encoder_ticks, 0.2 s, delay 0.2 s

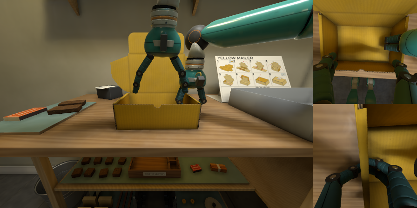R joints 98 48 -72 83 87 -86 -34, 562 -124 29, 2 1 -100, -1 100 1, 4, tips 0 -11 141, 12 11 144, -12 11 143. L joints 128 38 -94 93 -82 75 -9, 511 -13 123, 21 3 -98, 0 -100 -3, 126, tips 0 75 145, 12 -74 147, -12 -74 147. Torso joints 429. Base. Head 0 17. Camera 195 0 169, 96 0 -30, 0 -100 0
3163,2595,1229,2996,3041,1066,1658,4,0,-11,141,12,11,144,-12,11,143,3500,2478,984,3107,1113,2906,1943,126,0,75,145,12,-74,147,-12,-74,147,429,0,0,2048,2047,2244

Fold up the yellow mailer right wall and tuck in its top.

3162,2592,1227,2994,3039,1068,1658,0,0,10,129,12,-6,137,-12,-5,137,3499,2480,984,3107,1112,2905,1942,126,0,75,145,12,-73,146,-12,-74,146,429,0,0,2048,2047,2244
